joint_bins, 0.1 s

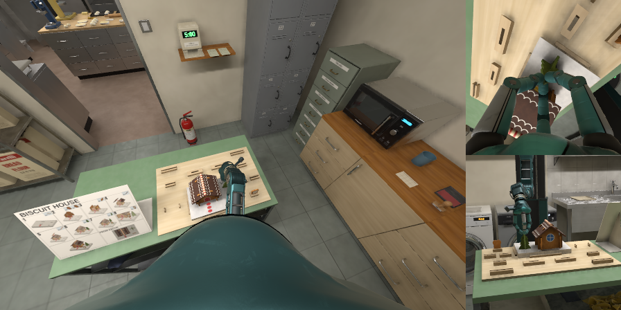R joints 3 2 103 22 -54 156, 505 24 134, 22 10 -97, -93 -27 -24, 2, tips 0 -7 152, 10 6 151, -8 5 152. Torso joints 834. Base. Camera 103 -1 900, 59 -1 -81, -2 -100 0

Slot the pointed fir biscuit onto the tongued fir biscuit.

128 128 128 128 128 128 0 128 128 128 128 128 128 128 128 128 128 128 128 128
